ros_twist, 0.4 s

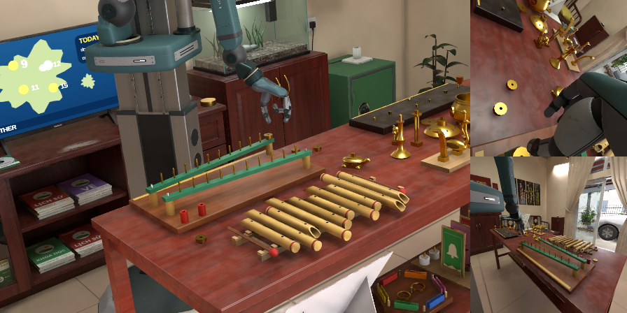R 23 480 914, 7 2 -100, -16 99 1, 23, tips 15 20 124, 15 73 125, 6 44 74. Base. Camera 1891 1069 1551, -87 -34 -36, -33 94 -10

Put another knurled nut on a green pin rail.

twist: {linear: {x: -0.136, y: 0.176, z: -0.026}, angular: {x: -0.02, y: 0.12, z: 0.04}}
gripper: {position: 0.023}
thumb: {thumb_x: 0.000, thumb_y: 0.000, thumb_z: 0.000}
index: {index_x: 0.000, index_y: 0.000, index_z: 0.000}
middle: {middle_x: 0.000, middle_y: 0.000, middle_z: 0.000}
cmd_vel: {linear: {x: 0.000, y: 0.000}, angular: {z: 0.000}}
